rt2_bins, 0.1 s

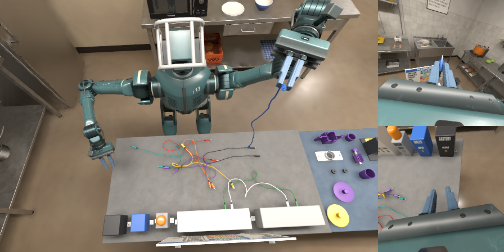R 412 -413 176, 61 19 -77, 29 -96 0, 23. L 430 236 805, 85 -49 -21, -50 -87 1, 11. Base. Camera 703 8 1159, -45 1 -89, 6 100 -2

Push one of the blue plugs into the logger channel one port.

0 128 128 128 128 128 128 203 129 128 105 129 128 128 255 128 128 128
